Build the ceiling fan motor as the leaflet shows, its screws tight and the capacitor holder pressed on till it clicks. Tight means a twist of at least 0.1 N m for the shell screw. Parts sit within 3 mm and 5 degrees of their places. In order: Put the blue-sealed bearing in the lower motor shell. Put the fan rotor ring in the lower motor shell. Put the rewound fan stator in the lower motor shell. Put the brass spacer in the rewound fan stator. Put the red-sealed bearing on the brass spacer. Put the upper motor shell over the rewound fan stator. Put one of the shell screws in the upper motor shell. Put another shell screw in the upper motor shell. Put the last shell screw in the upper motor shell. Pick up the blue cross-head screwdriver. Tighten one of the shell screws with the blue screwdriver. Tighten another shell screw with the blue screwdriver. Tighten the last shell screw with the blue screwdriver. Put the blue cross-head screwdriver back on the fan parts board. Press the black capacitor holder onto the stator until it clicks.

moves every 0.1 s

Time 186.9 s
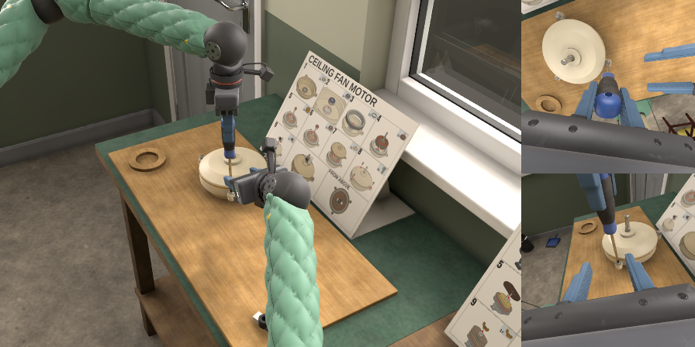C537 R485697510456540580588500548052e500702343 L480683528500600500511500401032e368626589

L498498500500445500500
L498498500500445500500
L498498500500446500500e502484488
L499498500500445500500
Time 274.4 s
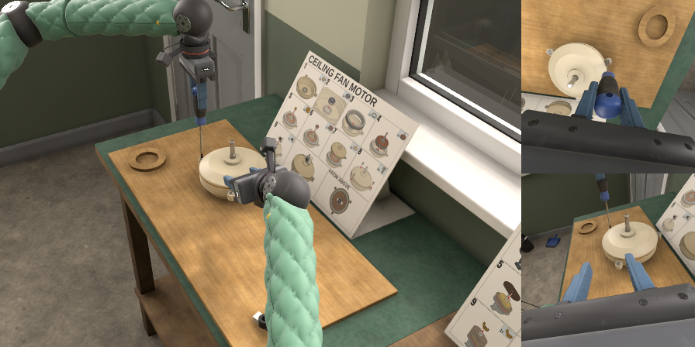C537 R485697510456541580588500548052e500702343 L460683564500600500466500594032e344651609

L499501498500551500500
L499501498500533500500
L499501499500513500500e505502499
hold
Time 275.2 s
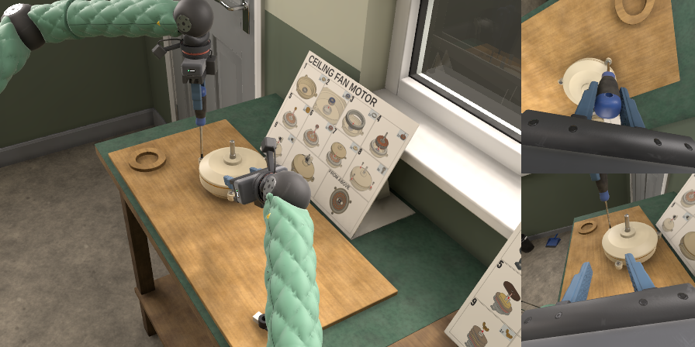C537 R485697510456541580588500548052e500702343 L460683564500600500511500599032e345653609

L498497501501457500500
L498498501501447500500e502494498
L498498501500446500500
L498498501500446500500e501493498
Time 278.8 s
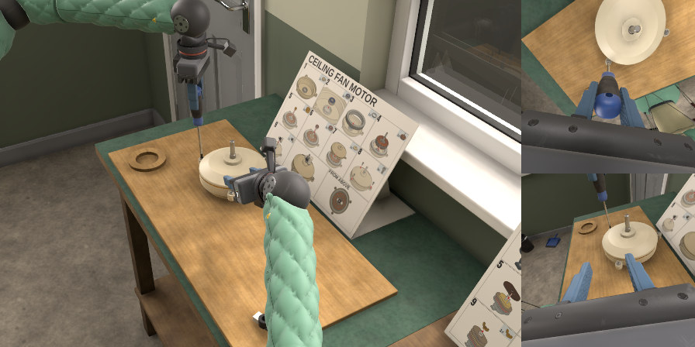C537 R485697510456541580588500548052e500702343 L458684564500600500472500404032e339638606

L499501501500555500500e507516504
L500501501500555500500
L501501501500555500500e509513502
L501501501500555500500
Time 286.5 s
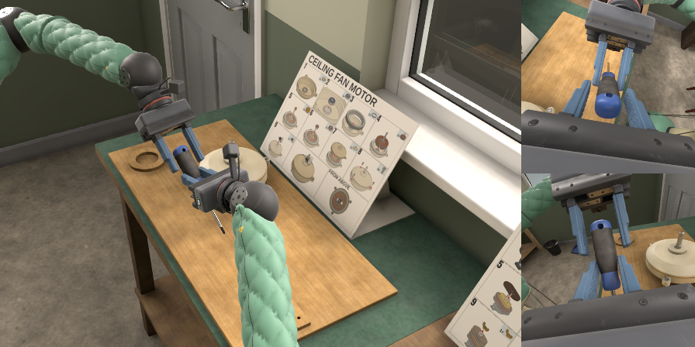C537 R461688499440525576578500562030e497709337 L460684501546567442422500437052e337656612

L495493504500497500500
L490486511500494500500
L484477521500490500500e473491503
R499499499499500499500 L480472529500487500500e464489503
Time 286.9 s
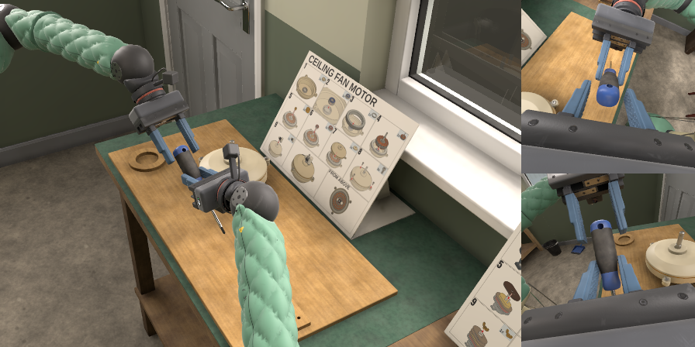C537 R461688499440525576578500562030e497709337 L456679506551567446428500431052e330653613

R499508495496501496500 L478475539500485501500e457494504
R498518491491502493500 L480484546501484501500e457501504
R498525488487503491500 L483494551501484501500e459509504
R499529486485503489500 L486501553500484501500e462512503
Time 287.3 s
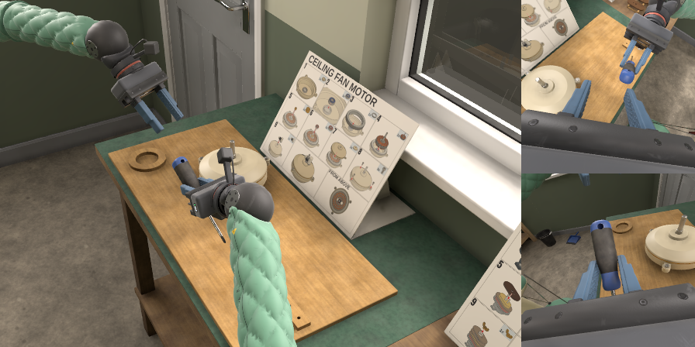C537 R461693497443536574579500561030e496703333 L449672521560568458443500418052e310653614

R499531485484503488500 L486506554500485501500e464515502
R499530484483503489500 L486506554501485501500e466514501
R499531483483503489500 L486505554501484501500e467513500
R499532483484503488500 L486505554501484502500e471512499
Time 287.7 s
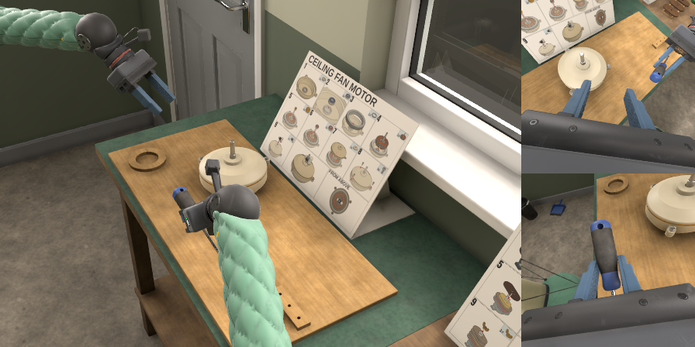C537 R460709490456563564582501557030e497694331 L443675548568569474466499406052e293659614

R498536484486502489500 L486505552501485502500e474513499
R499540486487502491500 L486505553501485501500e475513498
R499536491492501494500 L486505552501485501500e478513498
R500530496 L486505554501484501500e480510497
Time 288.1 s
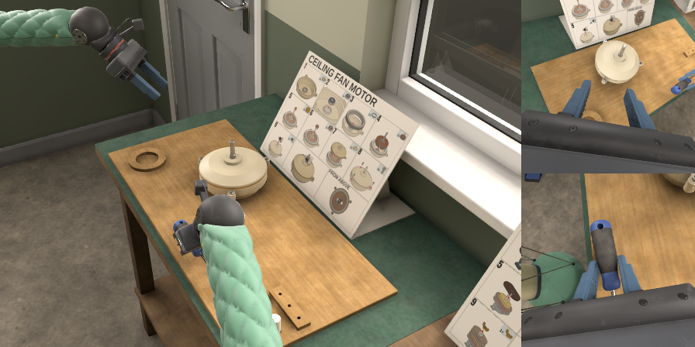C537 R460723485466578553584500554030e497692331 L437677568570570488484499401052e280665613

R500520498 L486505552501484501500
R500512499 L485504551501485501500
R500504499 L485504549500485501500
L486504547500486501500
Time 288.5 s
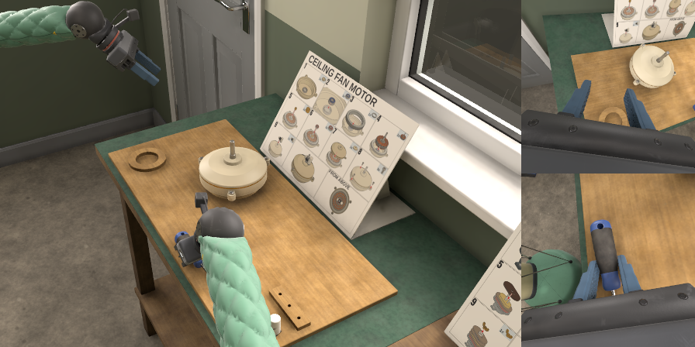C537 R460731484467579552584499554030e497694331 L430680594570571506510499401052e271669612

L490503536501489501500
L494502524501493501500
L497500510501496500500
hold
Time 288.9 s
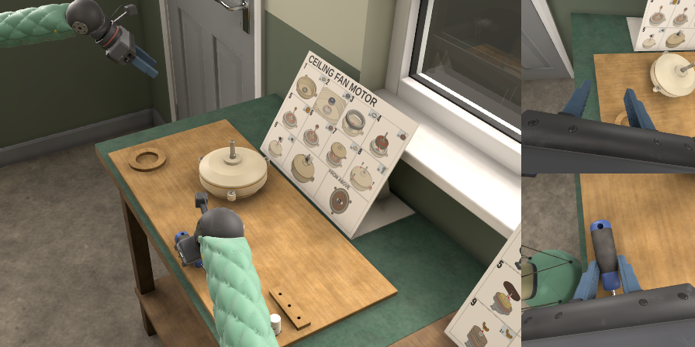C537 R460731484467579552584499554030e497694331 L427682606568572514521499402052e268672611

L499498499500500500500
hold
L500498499
hold
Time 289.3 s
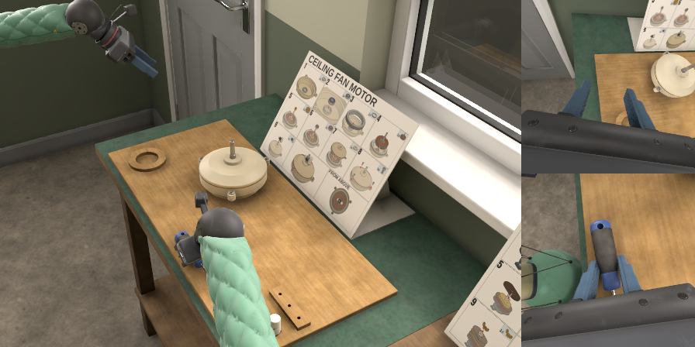C537 R460731484467579552584499554030e497694331 L427682606568572515522499402052e268672611

hold
L500497497
hold
hold
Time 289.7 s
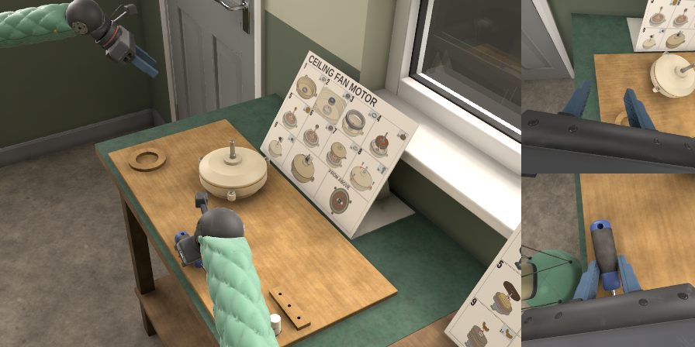C537 R460731484467579552584499554030e497694331 L427682606568572515522499402052e268672611

L500498498
hold
hold
R499500499500501500516
hold
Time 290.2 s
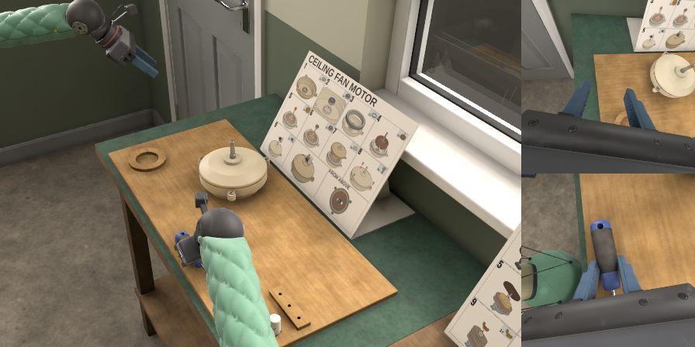C537 R460731484467579552584499554031e497694331 L428682606568572515522500402052e268671611

hold
hold
hold
hold
R500490499
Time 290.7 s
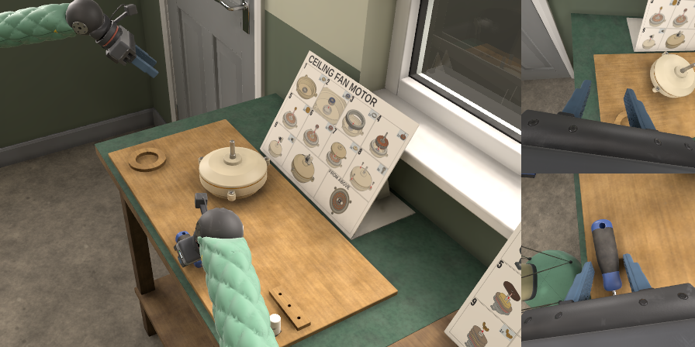C537 R460731484467579552584499554046e497694331 L428681606568572515522499402052e268672611

R500482499500501500500
R500480499499507501500
R501482500499514501500
R503485499499517501500
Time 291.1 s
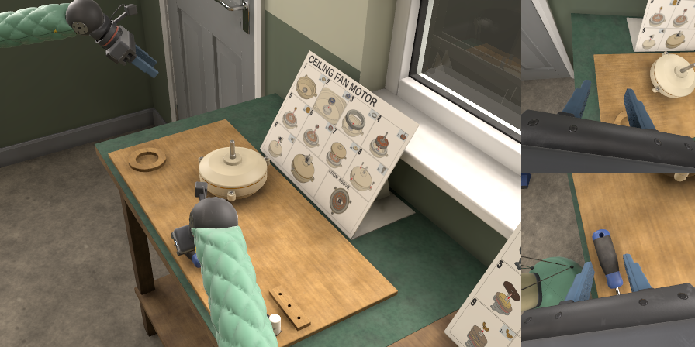C537 R460725485472579554590501545046e497691331 L428682606568572515522499402052e268672611

R505487497499518502494
R507490495499519502500
R508492493499519502500e498490493
R509494491499519501500 Le505497501
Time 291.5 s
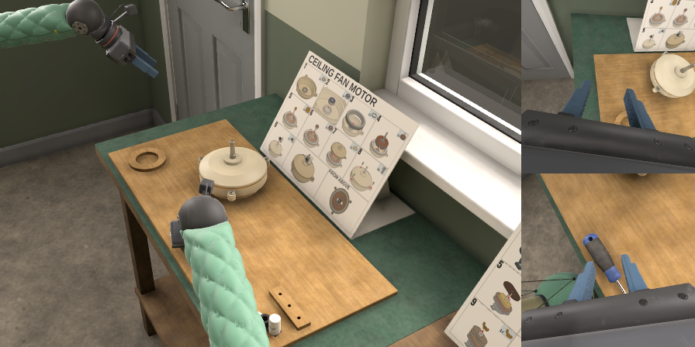C537 R464720483488580559599504515040e496686327 L428682606568572515522499402052e268672611

R509495490499519501500
R511495489499519501500
R511497488498518502500
R511496488498519502500
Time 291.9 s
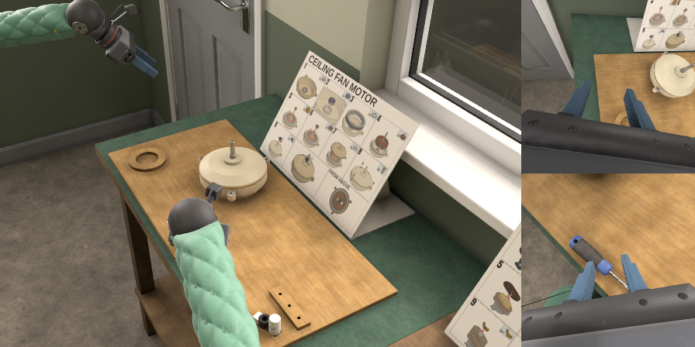C537 R468719478502581559599507487040e494683324 L428681606568572515522500402052e268671611

R511497488499519502500
R511497488499519501500
R511496488498519501500
R511496487498519501500
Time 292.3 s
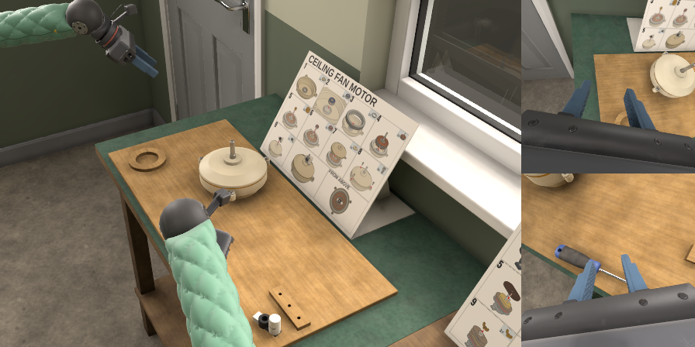C537 R473718474515582555592508463040e493682322 L428681606568572515522500402052e268671611

R511496487499519501500
R511496487499519502500
R511497487499519502500
R511497487498519501500e502494505
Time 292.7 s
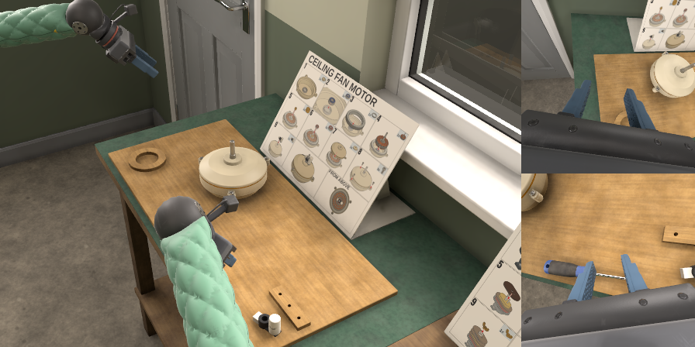C537 R478717468529584546576510435040e493682321 L428682606568572515522499402052e268671611

R510497487498519501500
R510496487498519502500
R510496486499519502500
R510497486499519501500
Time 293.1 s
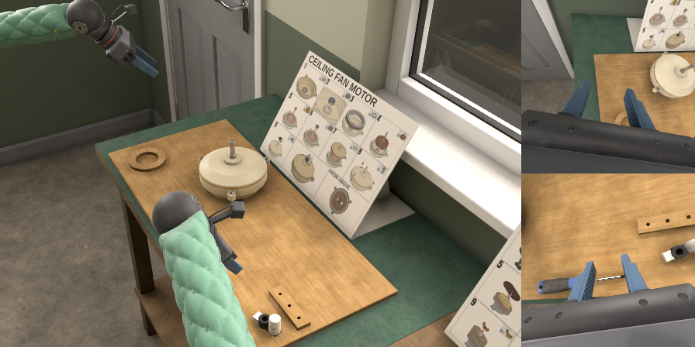C537 R483716463538586535554510417040e493679322 L428682606568572515522499402052e268671611

R510497486498518501500
R510497486498519502500e503494507
R509497486498519502500
R509496486498518501500
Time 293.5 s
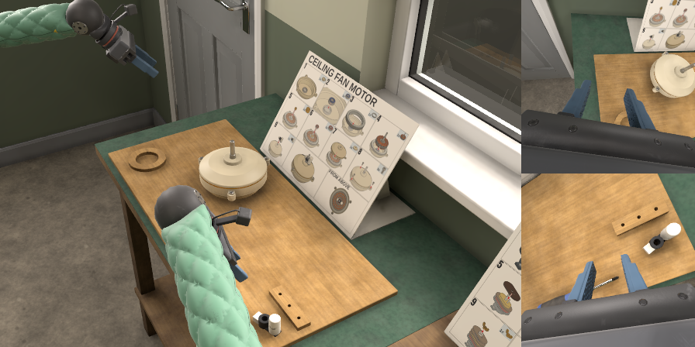C537 R487715458544587521529509405040e494677324 L428681606568572515522500402052e268671611

R509496486499519501500
R509497486499519501500
R509497486498519502500
R509497486498519502500
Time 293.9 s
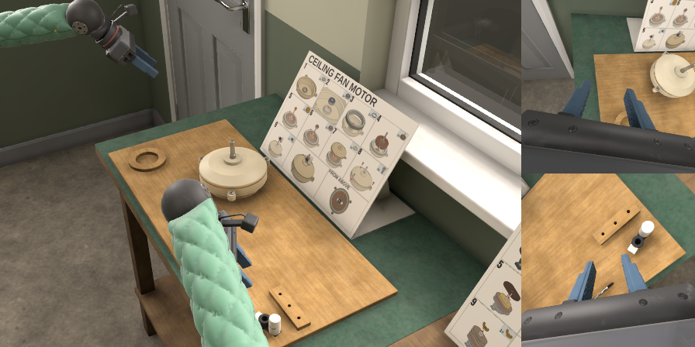C537 R491714453546589509505507400040e495676326 L428682606568572515522500402052e268671611

R509496486498519502500e503497507
R508496486499519501500e502495506
R508497486499518501500e501494505
R508497486498519502500e501487505
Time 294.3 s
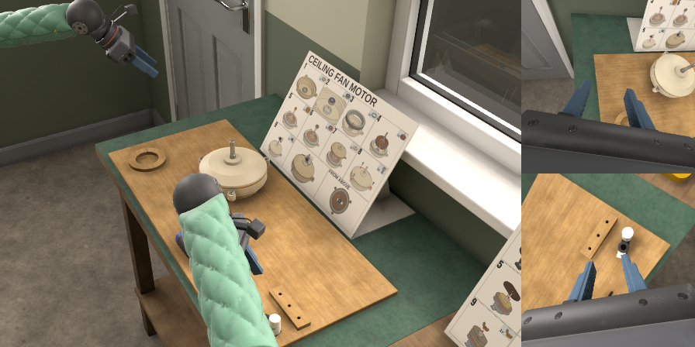C537 R495713446543590493473505404040e495674327 L428682606568572515522499402052e268671611

R507496486498519502500e499475505
R507496486499519501500e497469503
R507497485499519501500e496470503
R508499486499519502500e496472504
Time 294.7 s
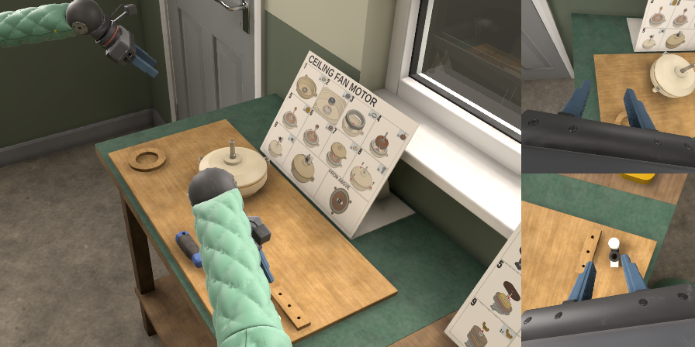C537 R498712441537590479447502415040e493662327 L427681606568572515522499402052e268671611

R507504487499518502500e498482505
R505510490499514501500e501496505
R503514493499508501500
R501510496499504501500
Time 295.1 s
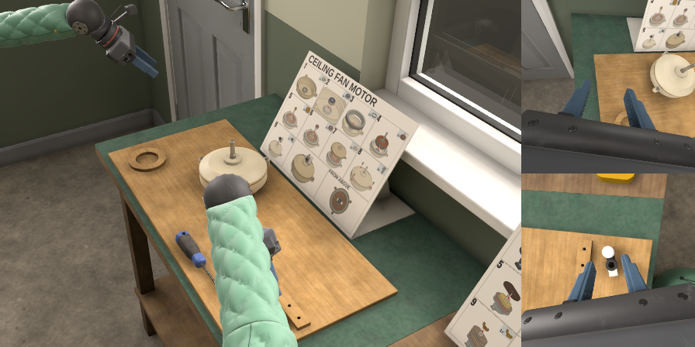C537 R500717438531591472434500425040e493658327 L428682606568572515522499402052e268671611

R500503498500501500500
hold
hold
R500506499500501500500
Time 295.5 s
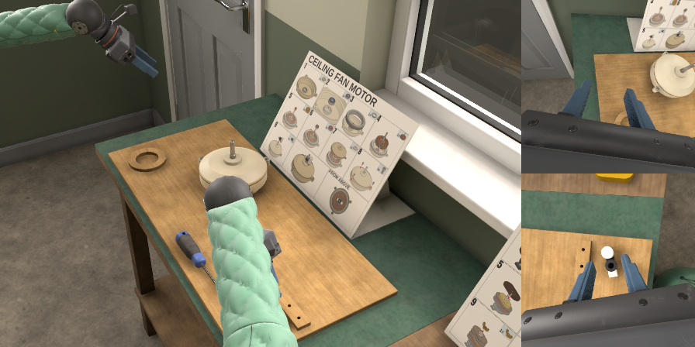C537 R500718438531591471433500426040e493659327 L427681606568572515522499402052e268671611

R500515498
R500523498500501500500
R500526499
R499523499
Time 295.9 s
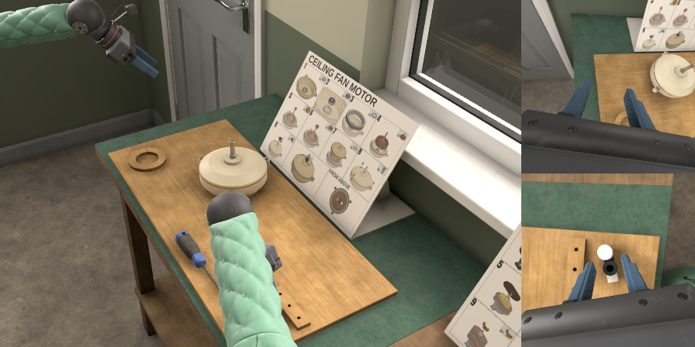C537 R501728437531591471432499427040e494663328 L428682606568572515522500402052e268671611

R499516499e503506505
R499507499
hold
hold
R500499498500500500460
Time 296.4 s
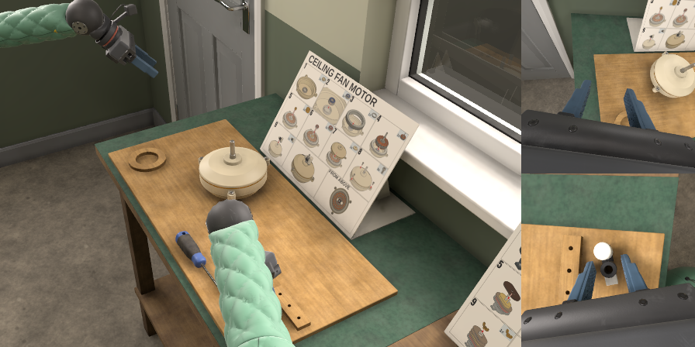C537 R500731437531591471432500427040e494664329 L427681606568572515522499402052e268671611

hold
R500499499
hold
hold
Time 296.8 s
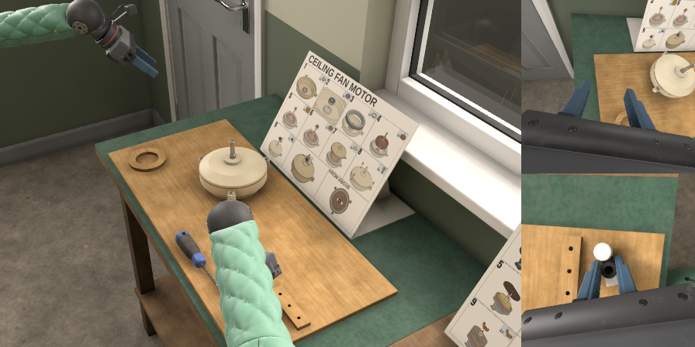C537 R500731437531591471432499427023e494665329 L428682606568572515522499402052e268671611

hold
hold
hold
R500498498
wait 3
R500492501501495500500
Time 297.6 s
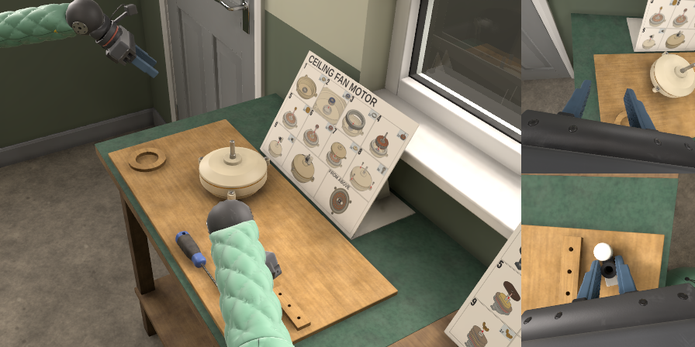C537 R501731437531591471432499427023e494664328 L428681606568572515522499402052e268671611

R500484503501489500500
R499481509500484500500
R498483515500482500500
R497486522500481500500e504491514
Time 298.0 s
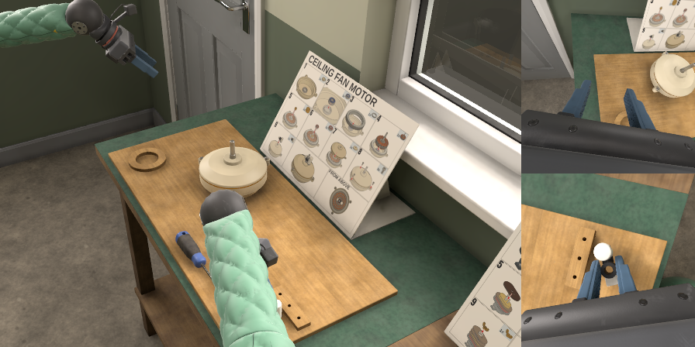C537 R500725441536591478449500414023e494662328 L427681606568572515522500402052e268671611

R497488526500481500500
R496490528500481500500
R496491528501481500500
R495490528501481500500
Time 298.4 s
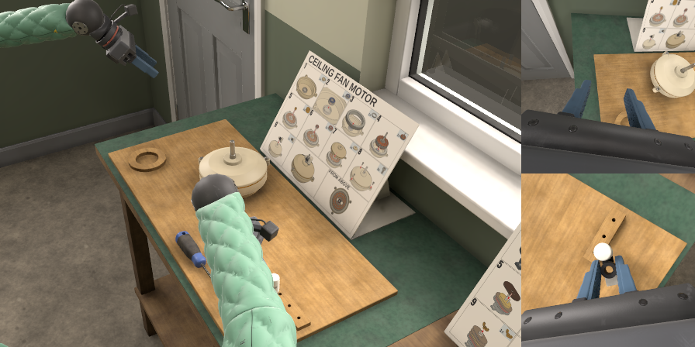C537 R499721452540591487471499404023e496659335 L428682606568572515522499402052e268671611

R495490528500481500500e505494518
R495490528500480500500e504493520
R495490528501481500500
R495491528501481500500
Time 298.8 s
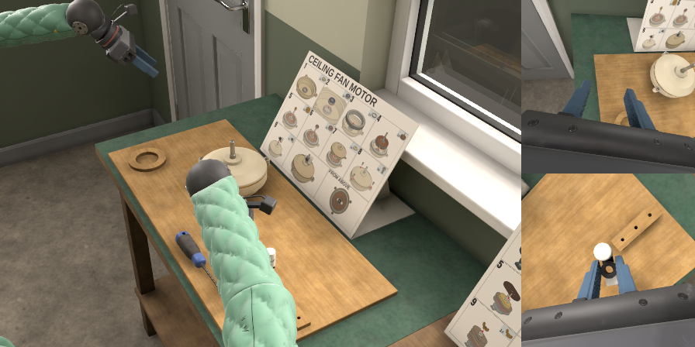C537 R497717466542591501503499400023e497656342 L428682606568572515522499402052e268671611

R495491528501481500500
R495491528501481500500
R495490528501481500500
R495490528500481500500e503496520
